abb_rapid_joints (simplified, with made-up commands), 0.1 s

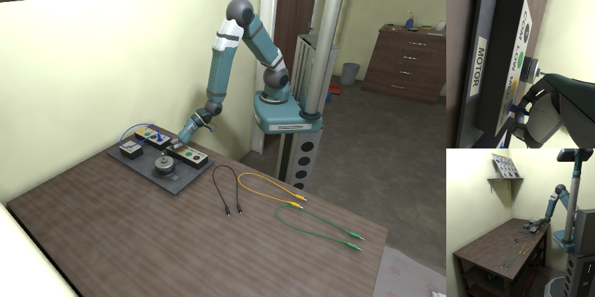R joints -29 31 135 -49 -67, 529 235 66, 81 -18 -56, 23 97 1, 0, tips 17 35 105, 19 56 108, 7 44 64. Torso joints 622. Base. Camera 327 1087 667, -2 -80 -60, -100 3 -2
MoveAbsJ [-29.3,30.5,135.2,-49.4,-67.2], v10, fine, tool0;
g_MoveTo 0.0;
Set_thumb [16.6,35.2,105.4];
Set_index [18.5,56.4,107.6];
Set_middle [6.8,43.7,64.2];
Set_torso [622.0];
Set_base [0.0,0.0,0.0];

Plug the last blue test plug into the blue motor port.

MoveAbsJ [-29.2,32.0,134.9,-50.2,-67.3], v60, fine, tool0;
Set_thumb [21.2,56.9,92.5];
Set_index [24.1,34.5,91.6];
Set_middle [6.8,44.6,63.0];
Set_base [0.1,0.0,0.0];
